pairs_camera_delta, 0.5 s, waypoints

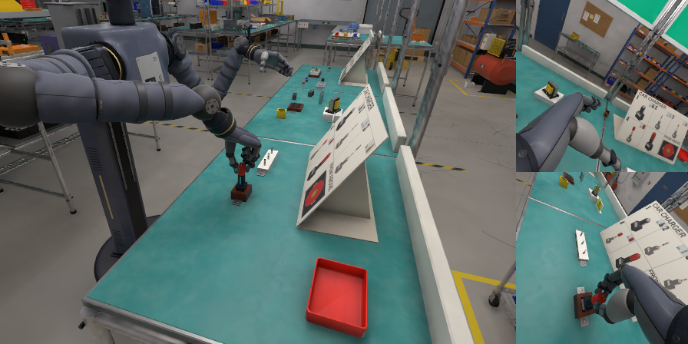R -45 -14 778, -3 86 51, 81 -27 51, 11, tips 14 33 124, 23 60 125, 5 59 126, -10 42 56, -22 42 51. L 71 -402 1137, 20 80 -56, -98 11 -18, 96, tips 15 12 123, 21 -106 124, 4 -106 125, -13 -107 122, -28 -104 102. Base. Camera 1284, 3 -86 -51

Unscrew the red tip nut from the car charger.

R: position x=+1 y=+0 z=-1 rotation rx=+1.2 ry=-40.9 rz=-24.5 grip=-11 thumb thumb_x=+0 thumb_y=+20 thumb_z=-7 index index_x=-2 index_y=-10 index_z=-4 middle middle_x=+0 middle_y=-10 middle_z=-4 ring ring_x=+0 ring_y=+0 ring_z=+0 little little_x=+0 little_y=+0 little_z=+0 | L: position x=+0 y=+0 z=+0 | base forward=+0 left=+0 turn_left=+0.0
